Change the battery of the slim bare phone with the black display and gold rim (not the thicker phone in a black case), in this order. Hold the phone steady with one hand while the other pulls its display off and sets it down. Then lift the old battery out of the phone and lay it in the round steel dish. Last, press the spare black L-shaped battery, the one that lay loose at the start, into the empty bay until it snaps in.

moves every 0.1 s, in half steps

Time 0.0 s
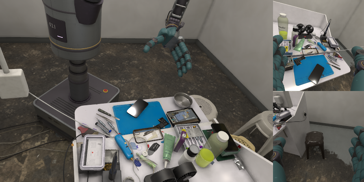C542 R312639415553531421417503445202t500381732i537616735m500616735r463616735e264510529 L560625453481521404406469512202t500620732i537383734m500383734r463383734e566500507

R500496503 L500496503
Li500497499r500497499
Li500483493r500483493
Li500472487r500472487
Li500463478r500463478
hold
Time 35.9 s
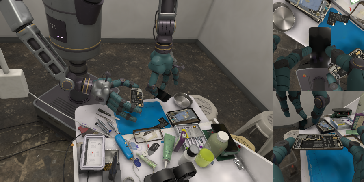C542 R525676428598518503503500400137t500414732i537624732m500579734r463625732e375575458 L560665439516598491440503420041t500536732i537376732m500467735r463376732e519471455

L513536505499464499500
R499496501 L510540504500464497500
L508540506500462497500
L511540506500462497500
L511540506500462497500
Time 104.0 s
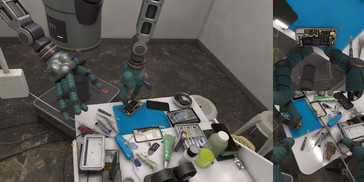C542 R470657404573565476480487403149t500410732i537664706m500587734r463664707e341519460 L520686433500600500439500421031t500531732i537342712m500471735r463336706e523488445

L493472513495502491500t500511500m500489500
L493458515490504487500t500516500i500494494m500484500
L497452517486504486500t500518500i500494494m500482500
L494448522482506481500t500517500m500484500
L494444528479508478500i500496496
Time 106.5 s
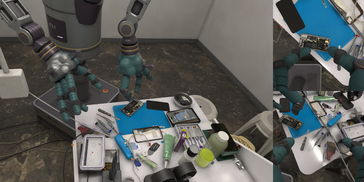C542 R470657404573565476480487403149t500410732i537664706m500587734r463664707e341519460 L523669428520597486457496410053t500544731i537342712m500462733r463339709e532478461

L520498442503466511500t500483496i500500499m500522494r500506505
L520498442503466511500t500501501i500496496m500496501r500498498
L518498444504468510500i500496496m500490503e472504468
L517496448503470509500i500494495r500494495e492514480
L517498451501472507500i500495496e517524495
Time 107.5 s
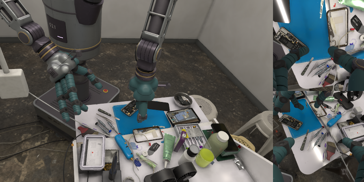C542 R470657404572565476480487403149t500410732i537664706m500587734r463664707e341518460 L532674400506600500512499401057t500544732i537343713m500459735r463336706e533488454

L515524458497476508500i500490491
L515524458498476507500i500494494
L512522461498478507500i500496496
L506512478498486504500i500496496
L504502496i500496496
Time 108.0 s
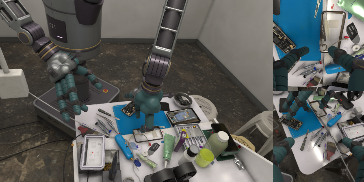C542 R470657404572565476480487403149t500410732i537664706m500587734r463664707e341518460 L535680390499600502530502405057t500544732i537340711m500459735r463336707e540500453

Li500496496
Li500496496
Li500496496
hold
L500496500i500496496
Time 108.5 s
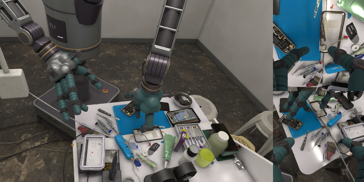C542 R470657404573565476480487403149t500410732i537664706m500587734r463664707e341519460 L535680391500600500529500404057t500544732i537343713m500459735r463336707e539499453

L500496500i500496496
Li500496496
Li500492493
Li500491492
hold
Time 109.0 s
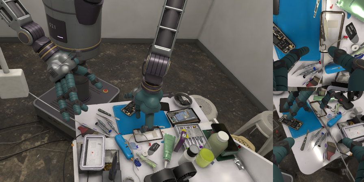C542 R470657404573565476480487403149t500410732i537664706m500587734r463664707e341519460 L535680390500600500529500404057t500544732i537341711m500459735r463336707e539499453

L507498504499510499500i500494494
L518500505499524499500i500494494
L527502508499534499500i500494494
L528502506500536500500i500496496
L527502508500536497500
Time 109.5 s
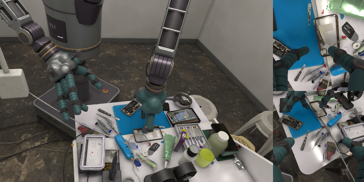C542 R470657404573565476480487403149t500410732i537664706m500587734r463664707e341519460 L541681391501600500505500400057t500544732i537342712m500459735r463336707e542501455

L527502508500536497500i500496496
L527502508499536499500i500496496
L530502508499536499500i500496496
L527504508499532499500i500496496
L521504505499528499500i500491492
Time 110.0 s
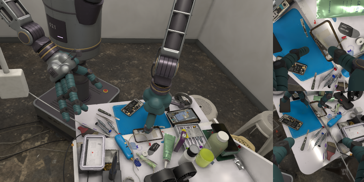C542 R470657404573565476480487403149t500410732i537664706m500587734r463664707e340519460 L548682392503600499473500404057t500544732i537346715m500459735r463336707e547504459

L517510506499520499500
L508514503499510499500
L500516503500502500500
L499512501i500494494
L497508503
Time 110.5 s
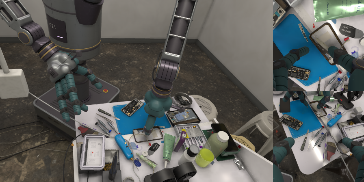C542 R470657404573565476480487403149t500410732i537664706m500587734r463664707e341518460 L550687393503600499466500406057t500544732i537340710m500459735r463336707e549509459

L500504503
Li500496496
L500496503
Li500496496
Li500496496
Li500496496
L500498503i500496496
L500500503i500496496
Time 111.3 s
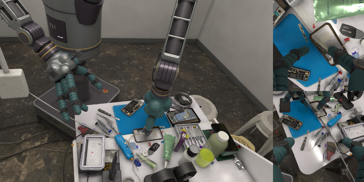C542 R470657404573565476480487403149t500410732i537664706m500587734r463664707e340519460 L550688393503600499466500406057t500544732i537343713m500459735r463336707e549509459

Li500496496
L499498501i500496496
Li500496496
Li500496497
hold
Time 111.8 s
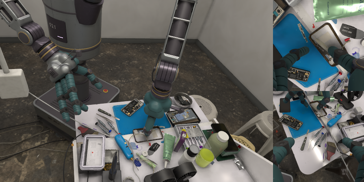C542 R470657404573565476480487403149t500410732i537664706m500587734r463664707e341519460 L549688393503600499466500406057t500544732i537346715m500459735r463336707e549510459

hold
L499500501i500494494
Li500494494
Li500494494
Li500493494
